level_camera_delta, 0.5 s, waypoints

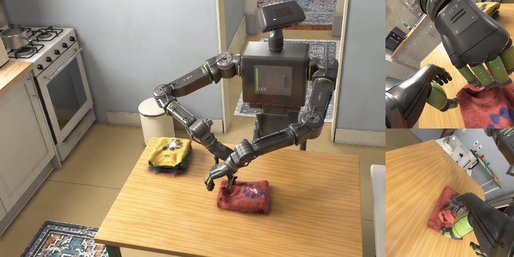R 31 1255 1511, -2 100 -5, 96 0 -29, 50, tips 15 14 125, 21 79 125, 4 80 125, -13 80 122, -28 82 109. L 1 1253 1400, -2 100 -3, 96 1 -28, 50, tips 15 -15 124, 21 -79 125, 4 -79 125, -13 -80 121, -28 -82 109. Base. Camera 1352, -5 56 82, 100 9 0

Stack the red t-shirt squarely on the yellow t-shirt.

R538510488511500517501t500499500i500500500m501500499r500500499l500500500 L546495485t500501501i500500500m500500500r500500500l500500500 B500500500
